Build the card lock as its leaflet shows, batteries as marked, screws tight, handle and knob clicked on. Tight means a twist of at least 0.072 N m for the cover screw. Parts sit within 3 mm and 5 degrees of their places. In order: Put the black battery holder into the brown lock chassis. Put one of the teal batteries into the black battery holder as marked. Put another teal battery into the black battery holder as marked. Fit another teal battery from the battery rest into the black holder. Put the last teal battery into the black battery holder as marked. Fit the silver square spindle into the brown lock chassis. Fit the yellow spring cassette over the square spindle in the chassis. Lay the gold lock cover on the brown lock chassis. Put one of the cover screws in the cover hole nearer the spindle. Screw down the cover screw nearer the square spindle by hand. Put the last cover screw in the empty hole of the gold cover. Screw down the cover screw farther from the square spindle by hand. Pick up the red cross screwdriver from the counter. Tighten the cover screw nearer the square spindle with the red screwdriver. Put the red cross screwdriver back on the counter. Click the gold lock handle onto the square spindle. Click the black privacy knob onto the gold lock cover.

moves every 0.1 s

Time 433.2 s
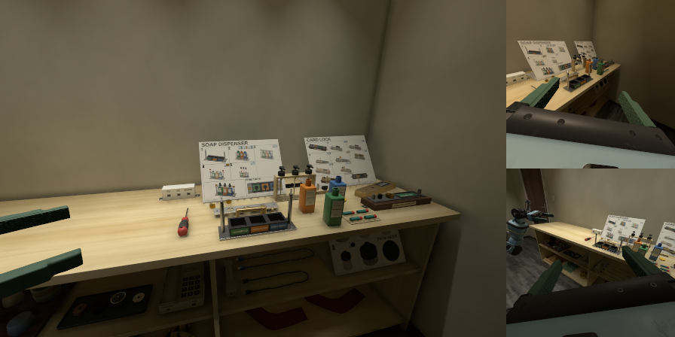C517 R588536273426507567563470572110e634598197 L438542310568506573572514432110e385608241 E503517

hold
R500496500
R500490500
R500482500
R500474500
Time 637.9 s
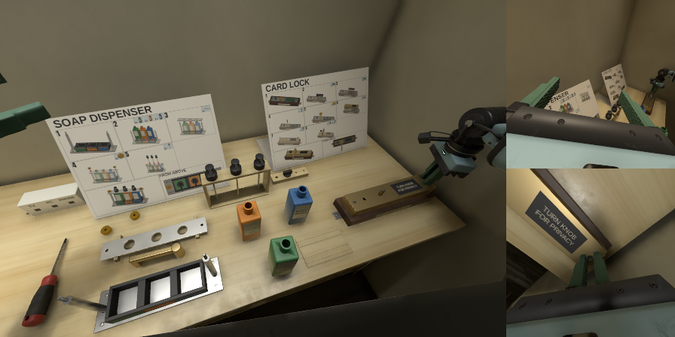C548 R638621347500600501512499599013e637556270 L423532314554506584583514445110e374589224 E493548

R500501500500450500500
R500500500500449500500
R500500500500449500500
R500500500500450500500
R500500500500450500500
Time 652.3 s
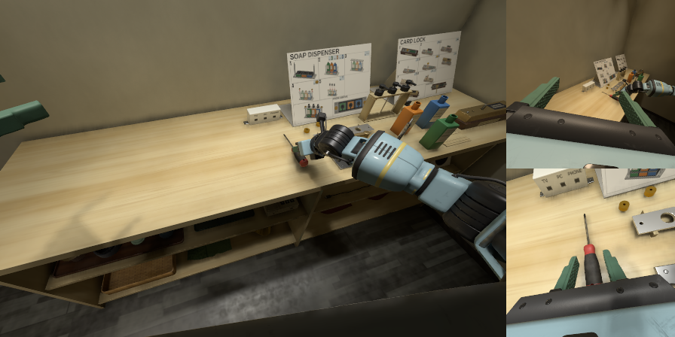C548 R546625389479571567595500531046e606577292 L423532314554506584583514445110e374588224 E493548

R498505502
R497510504500501500500
R497514503e494503502
R498515501
R499513500
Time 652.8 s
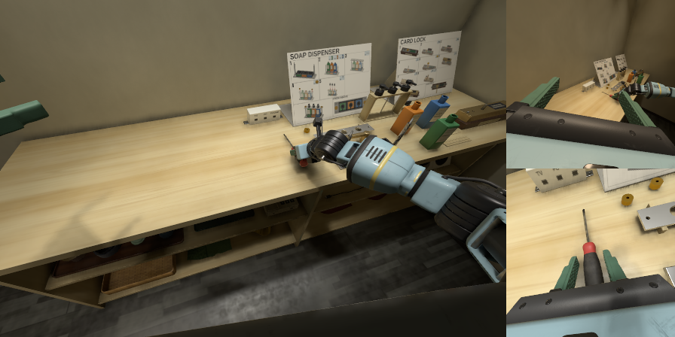C548 R545631390479571567595500530046e603578293 L423532314554506584583514445110e374588224 E493548

R500509500
R501504501
hold
hold
R500499500500500500460
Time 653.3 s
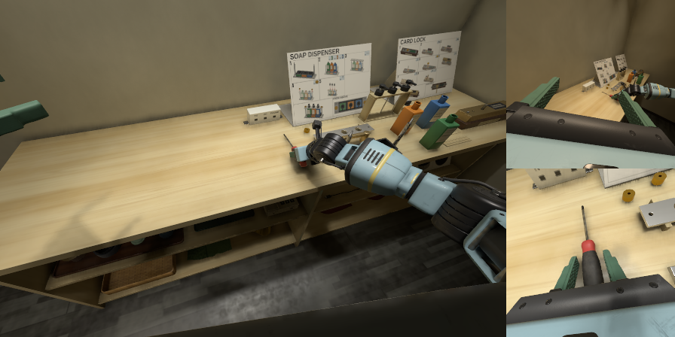C548 R545633390479571567595500530045e602580293 L423532314554506584583514445110e373588224 E493548

R500500500500500500460
R500500500500500500463
hold
R500499500
R500493500
R500483500
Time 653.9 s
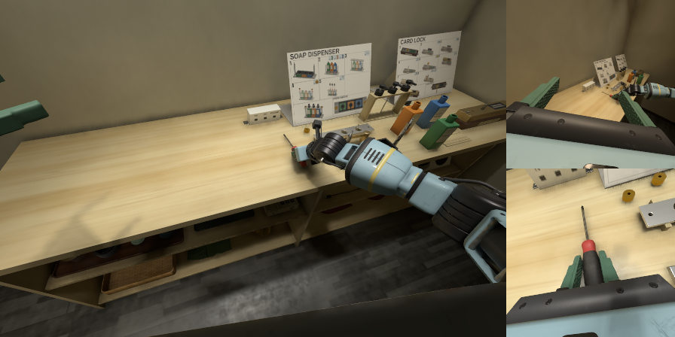C548 R545632390479571567595500530031e603579293 L423532314554506584583514445110e373588224 E493548

R500470500
R500460500
R500454500
R500451500e508478504
R500450501e506477505
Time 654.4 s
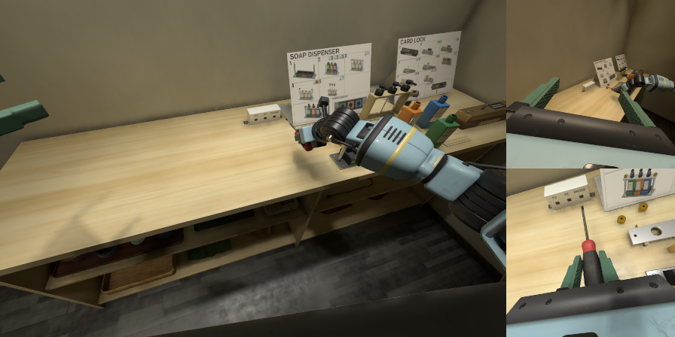C548 R545610390479571567595500530031e607570294 L423532314555506584583514445110e374588224 E493548

R500450501e504478505
R500450500e503479505
R500449500e502479505
R500450500e500479506
R500450501e498478506
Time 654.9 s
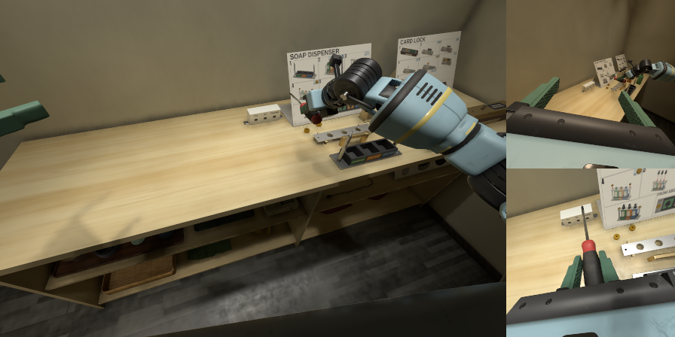C548 R546582390479571567595500530031e608558297 L423532314554506584583514445110e374588224 E493548

R499452501e496479506
R499456500e496480505
R500468500500501501500
R500480500
R500491500
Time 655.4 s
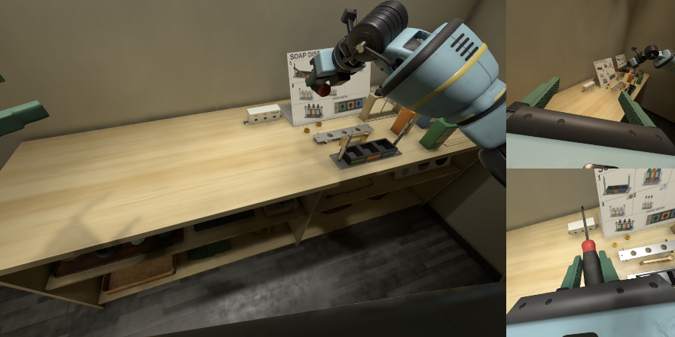C548 R545562390479571567596501529031e606549300 L423532314554506584583514445110e374588224 E493548

hold
hold
hold
B501498500
B503496500
B505493500
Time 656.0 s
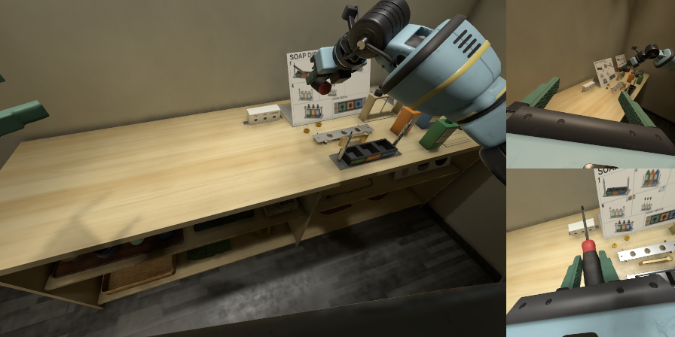C548 R545561390479571568596501529031e607549300 L423532314555506584583514445110e374588224 E493548

B507489500
B508486500
B510483500
B512481500
B513478500
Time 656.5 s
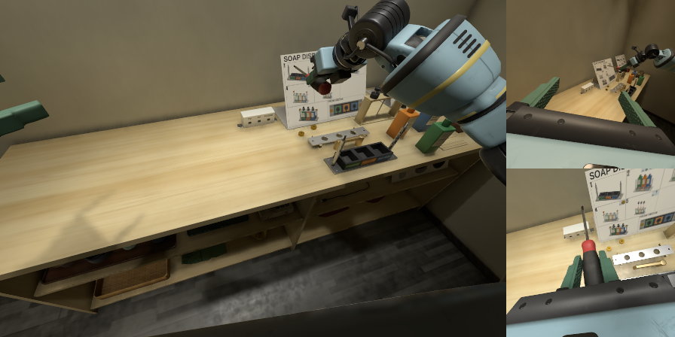C548 R545561390479571568596501529031e606549300 L423532314554506584583514445110e374588224 E493548

B515476501
B517473501
B518471500
B519469500
B520468500
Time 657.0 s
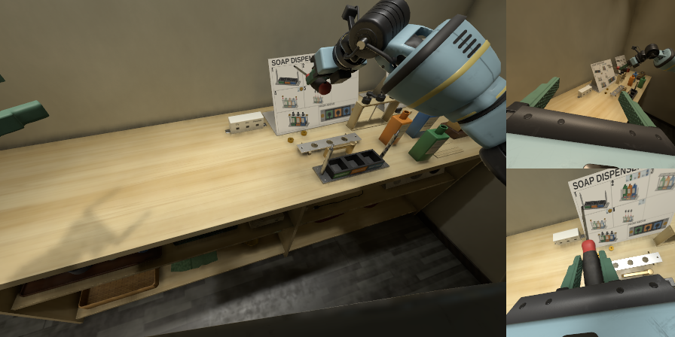C548 R545562390479571567596501529031e606549300 L423532314554506584583514445110e374588224 E493548

B521466500
B522464500
B522463501
B523462501
R500500500 B524462500
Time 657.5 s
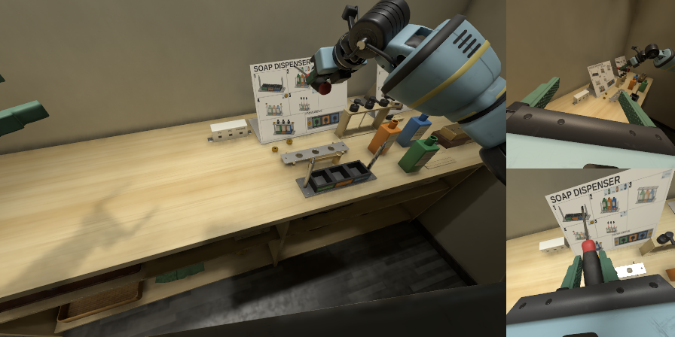C548 R545562390479571567596501529031e606549300 L423532314554506584583514445110e374588224 E493548

B523462500
B523462500
B524462501
B524462501
B523463500
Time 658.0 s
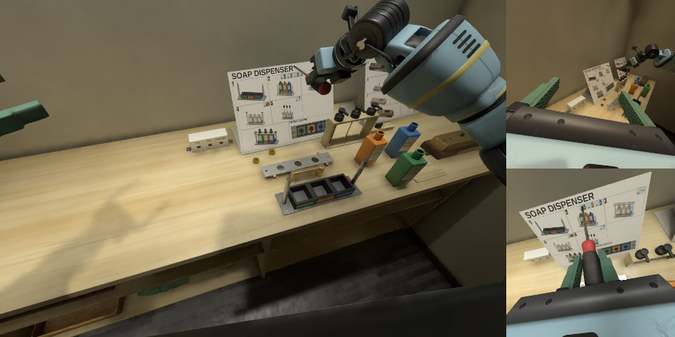C548 R545562390479571567596501529031e606549300 L423532314554506584583514445110e373588224 E493548

B522463500
B522464500
B521466500
B520468500
B519469501
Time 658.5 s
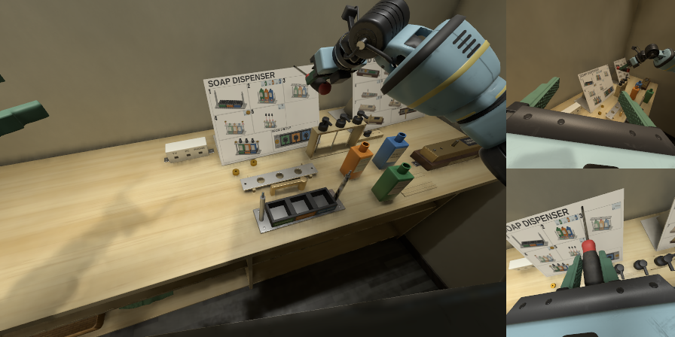C548 R545562390479571567596501529031e606549300 L423532314554506584583514445110e373588224 E493548

B518471501
B516473500
B515476500
B513479500
B512481500
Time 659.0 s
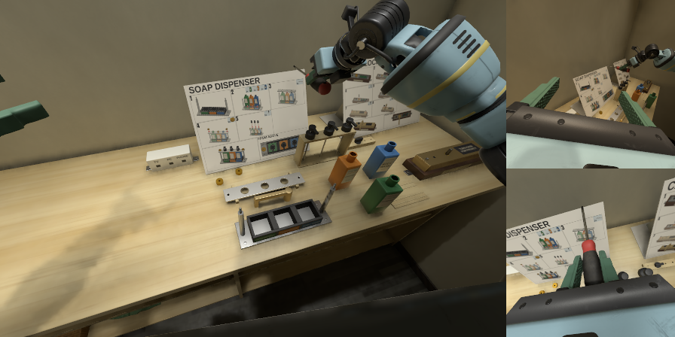C548 R545562390479571567596501529031e606549300 L423532314554506584583514445110e373588224 E493548

B510483500
B509486500
B507489500
B505492500
B502496500
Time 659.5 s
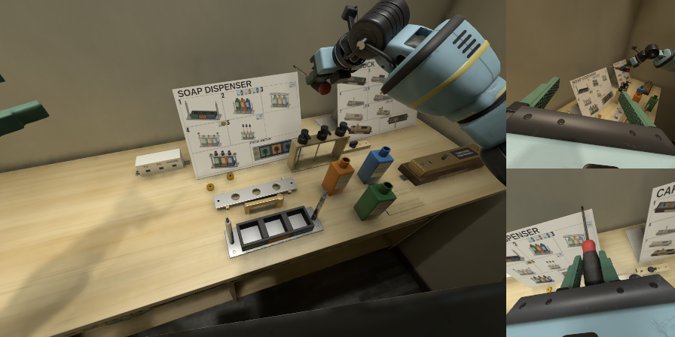C548 R545562390479571567596501529031e606549300 L423532314554506584583514445110e373588224 E493548

hold
hold
hold
hold
hold
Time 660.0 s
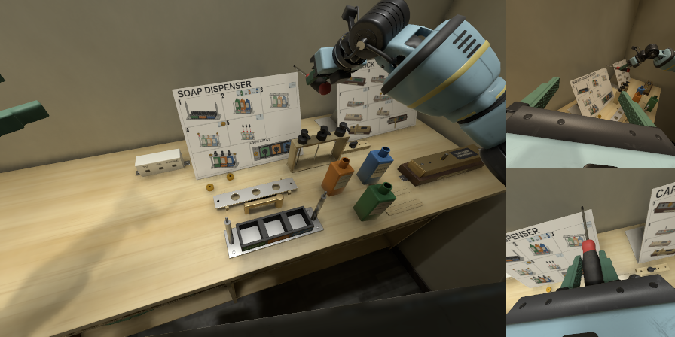C548 R545562390479571567596501529031e606549300 L423532314554506584583514445110e374588224 E493548

E490498
E465493
E432487
E404482
E392479
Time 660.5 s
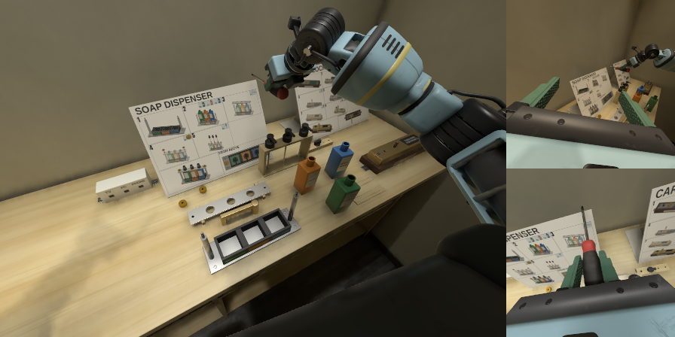C545 R506563395464571561586501551031e587550322 L405533292533506594593514466110e379589193 E479545

E399480
E425485
hold
hold
hold
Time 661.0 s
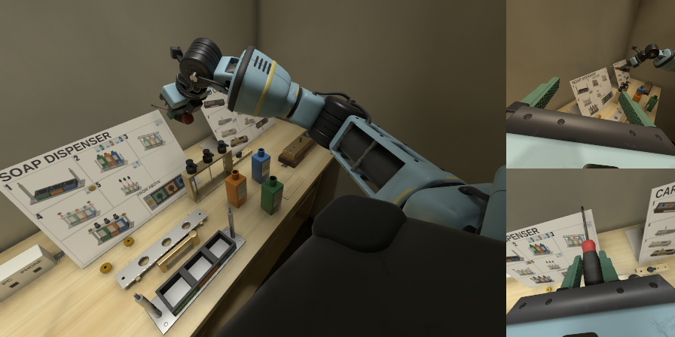C541 R445564384444571543561501579031e547552345 L389534251496506600599514503110e401591149 E458541

hold
hold
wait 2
R507500503503497497500
R517500506507493492500
R531500512512487486500
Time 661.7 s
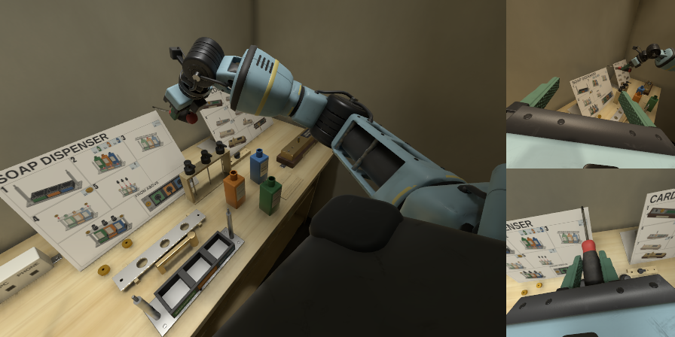C541 R449565385446572544554489584031e548551346 L389534250495506600599514504110e401591148 E457541

R541500517516483481500
R548500519518480477500
R551500520519478475500
R551500520518478475500
R551500520517478475500
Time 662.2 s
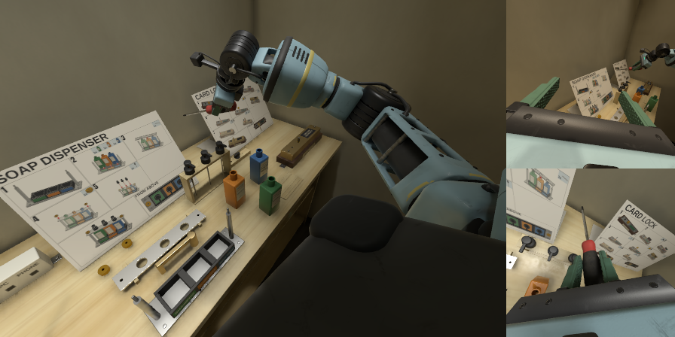C541 R476565396461576551503445584031e565547346 L389534250495506600599514504110e401591148 E457541

R551500521516478473500
R551500521514478473500
R551500520513477472500
R550500519512477472500
R550504519510478472500
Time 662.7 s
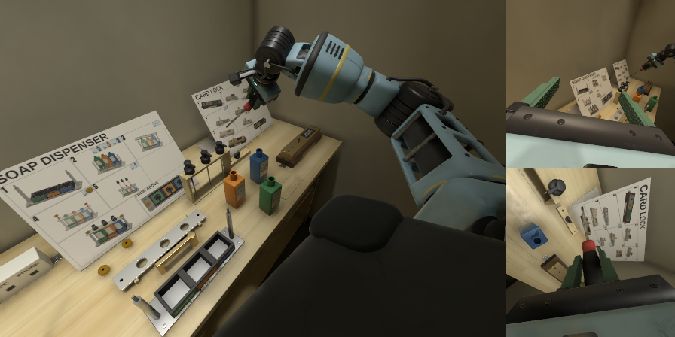C541 R504565407478578558441442555031e581544343 L389534250495506600599514504110e401591148 E457541

R550510520509478471500
R548515519507477471500
R546520518505478471500
R547523518505478471500
R545524517505479473500
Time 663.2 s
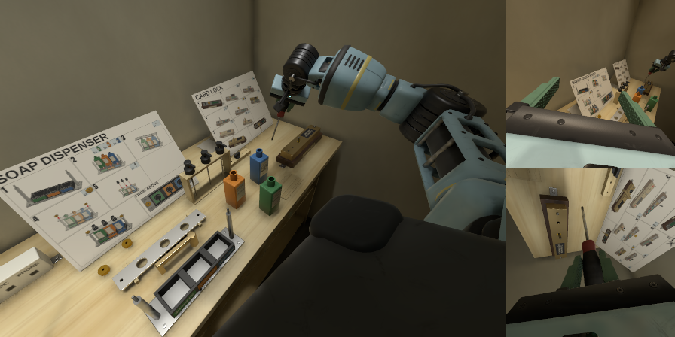C541 R530575418495578563403482515031e593545338 L389534250495506600599514504110e401591148 E457541

R535524513504483479500
R524524509502489485500
R511520505501495493500
R503514501501498498500
R500507499
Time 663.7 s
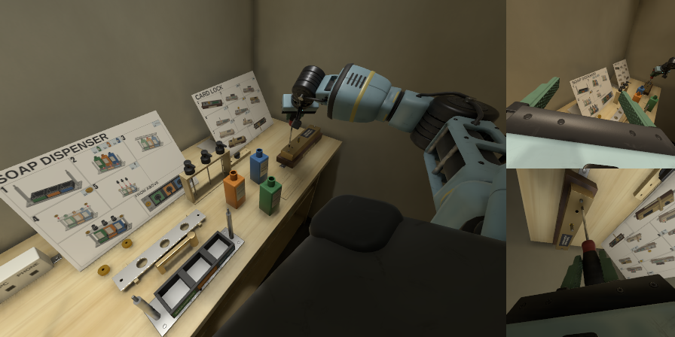C541 R539586421500576565400500500031e598547336 L389534250495506600599514504110e401591148 E457541

hold
hold
hold
R500500500500504500500e497495502
R500500499499507500500e493496504
R499502499499509500500
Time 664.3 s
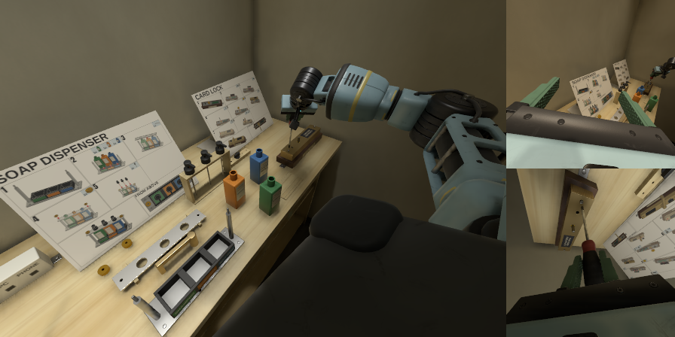C541 R539586421504576565400500506031e596546337 L389534250495506600599514504110e401591148 E457541

R500506499499509500500
R500506499500506500500
R500506499
R500505500
R500503500500501500500
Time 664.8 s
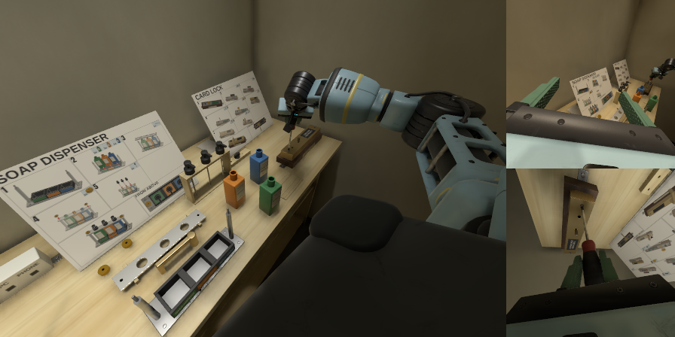C541 R539589421510577564401500515031e594547338 L389534250495506600599514504110e401591148 E457541

R500502500500507500500
R500502500500514500500
R500502500500517500500
R500502500500517500500
R501501500499517501500
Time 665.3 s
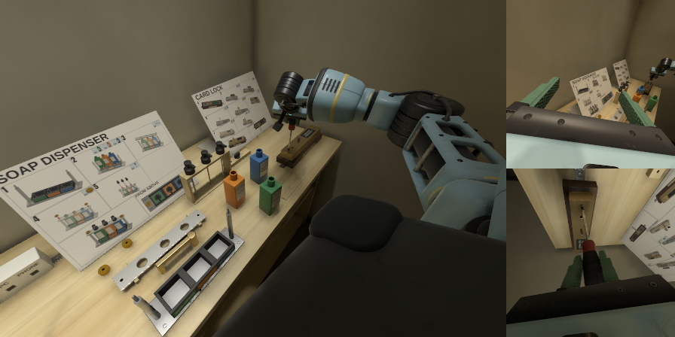C541 R539590421525576560407500538031e587548341 L389535250495506600599514504110e402591148 E457541

R501501500500518501500
R500501499500518501500
R500501499500517500500
R500501500500517501500
R501501500499517501500
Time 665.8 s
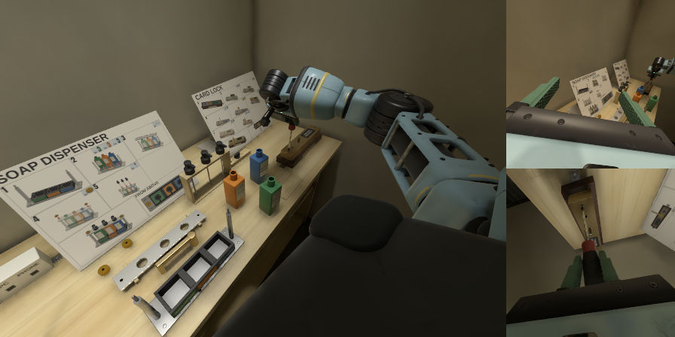C541 R539590421542576549424500566031e575548345 L389534250495506600599514504110e401591148 E457541

R500501500499511501500
R500501499500504500500
hold
hold
R500501500499498501500
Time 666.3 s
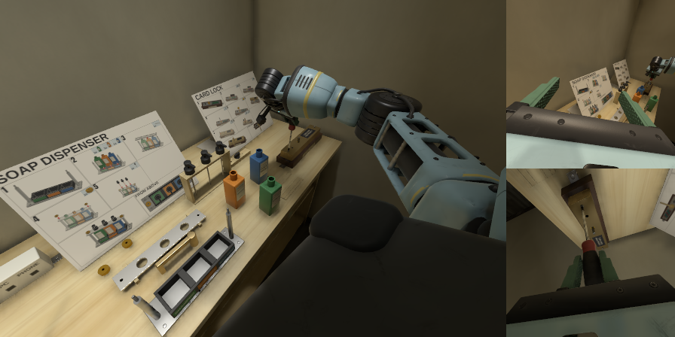C541 R539590421546576545431499572031e572549345 L389534250495506600599514504110e401591148 E457541

R500501500499495500500
R500498500
R500494500
R500489500
R500488500
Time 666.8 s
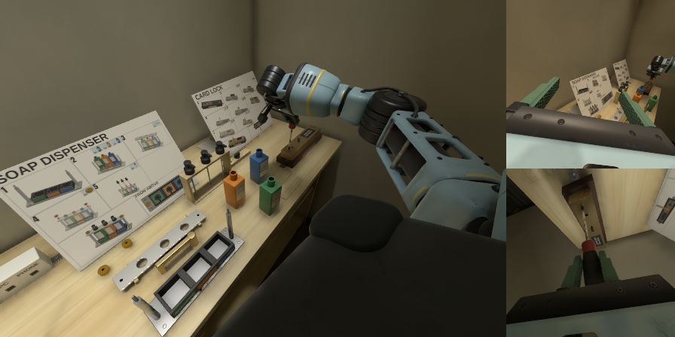C541 R539588421544577546428500569031e573548345 L389534250495506600599514504110e401591148 E457541

R500492500
R500497500
hold
hold
R494496500500494501500
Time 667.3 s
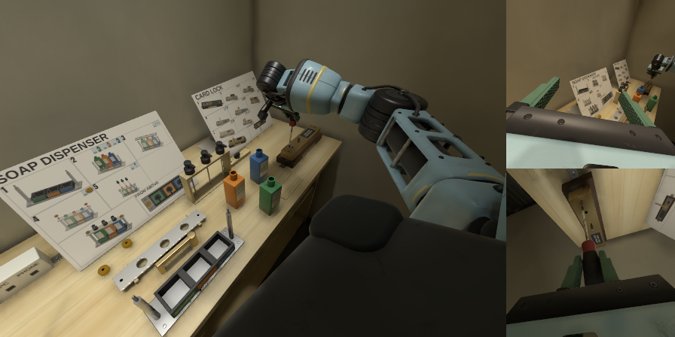C541 R539585421544577547427500568031e573547345 L389534250495506600599514504110e401591148 E457541

R489493499499489501500
R486494498499486501500
R483496498499484501500
R482497498498484501500
R482497498499483501500
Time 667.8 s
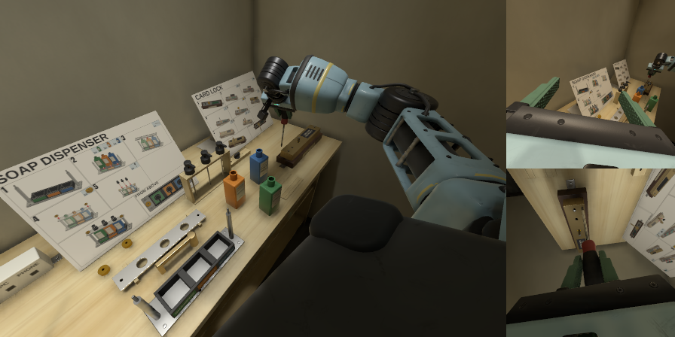C541 R530583420527579555410500544031e577546344 L389534250495506600599514504110e401591148 E457541

R482496498500483501500
R482496498500483501500
R482496498501484500500
R483497497502484500500
R483497497502484500500
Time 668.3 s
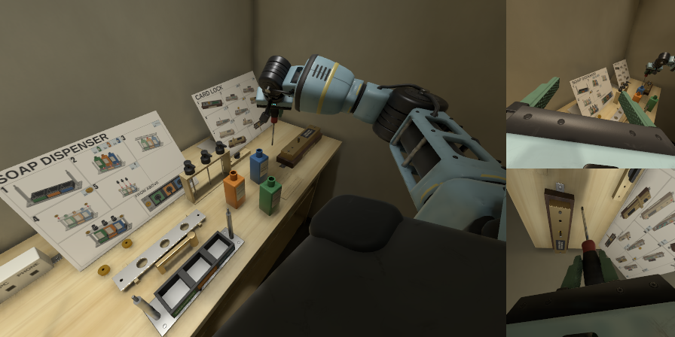C541 R521581418509578562401499517031e581546343 L389534250495506600599514504110e401591148 E457541

R485497498501486500500
R489498499501490500500
R493499499501493500500
R497499499
hold
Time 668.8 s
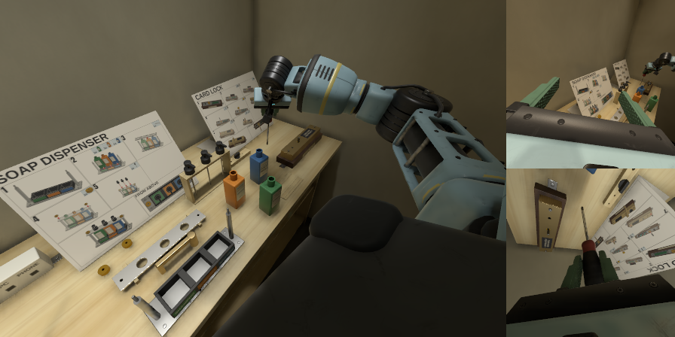C541 R516580418499577564400499499031e582546343 L389534250495506600599514504110e401591148 E457541

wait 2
B501498499
B504493497
B507487494
B509482492
B511478490
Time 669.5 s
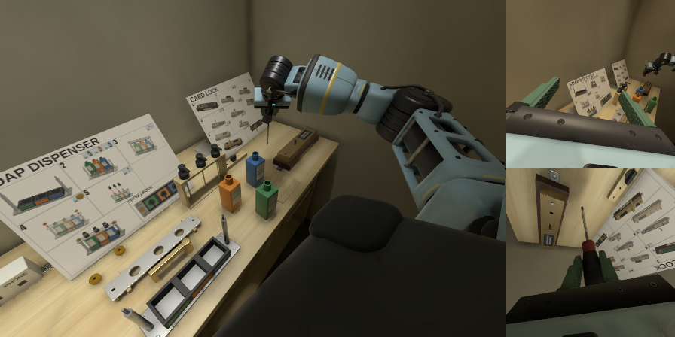C541 R516580418499577564400499499031e582546343 L389535250495506600599514504110e402591148 E457541

B513474488
B515471486
B517468485
B518466484
B519465483
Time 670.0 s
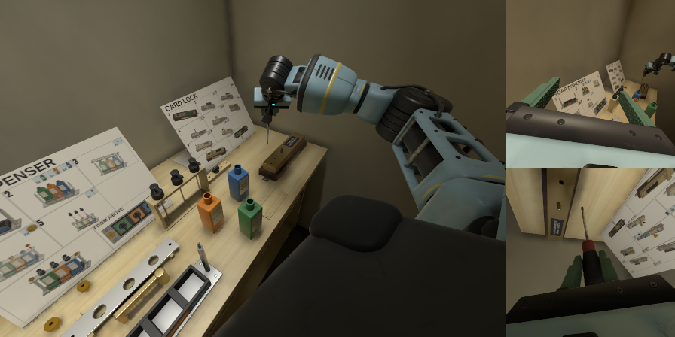C541 R516580418499577564400499499031e582546343 L389535250495506600599514504110e402591148 E457541

B519464483
B518464484
B518465484
B517467484
B516469485
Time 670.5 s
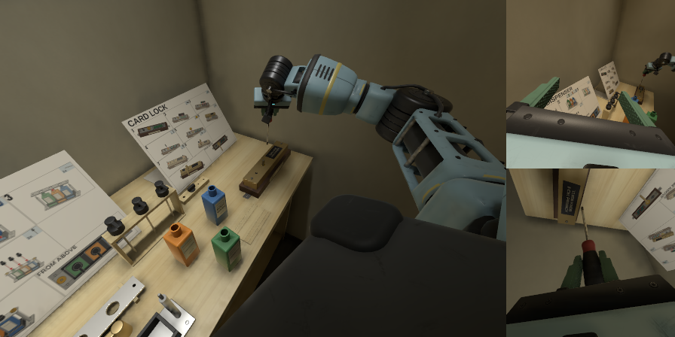C541 R516580418499577564400499499031e582546342 L389534250495506600599514504110e401591148 E457541

B514472487
B513476489
B511480491
B509484492
B506489494
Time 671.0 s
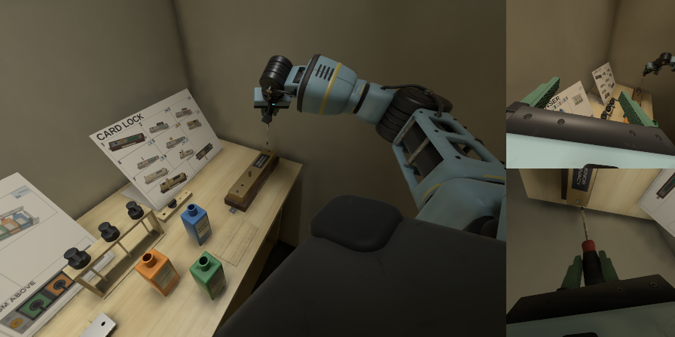C541 R516580418499577564400499499031e583546343 L389534250495506600599514504110e401591149 E457541

B503494497
hold
hold
hold
hold
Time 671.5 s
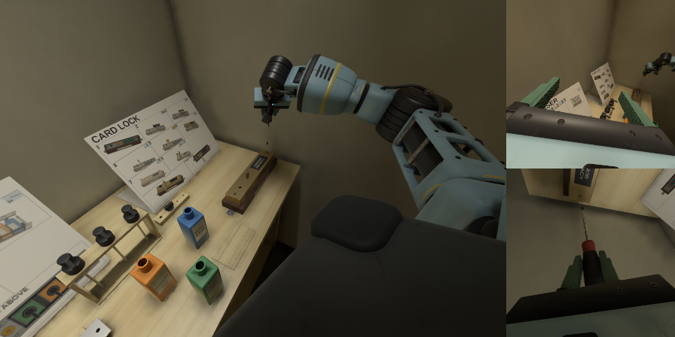C541 R516580418499577564400499499031e582546343 L389534250495506600599514504110e402591148 E457541

hold
E506501
E528504
E561509
E593514
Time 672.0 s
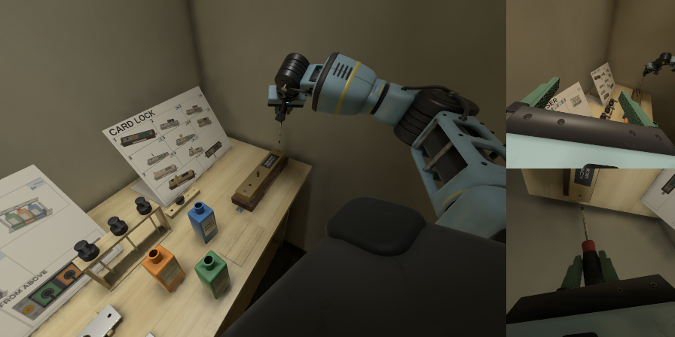C542 R536579415505577564400499510031e594546334 L392534262506506600599514494110e394591159 E463542

E614517
E617517
E603515
E573511
hold
